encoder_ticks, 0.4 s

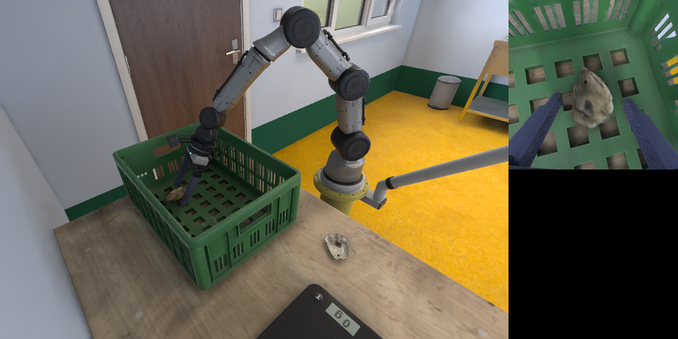R joints 35 13 26 101 35 14 131, 433 -261 36, 47 -15 -87, -31 -95 0, 80. Camera 662 317 536, -54 -60 -59, -74 67 -1
2445,2198,2342,3192,2446,2212,3538,80

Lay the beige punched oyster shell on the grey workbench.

2444,2207,2353,3180,2460,2206,3525,80
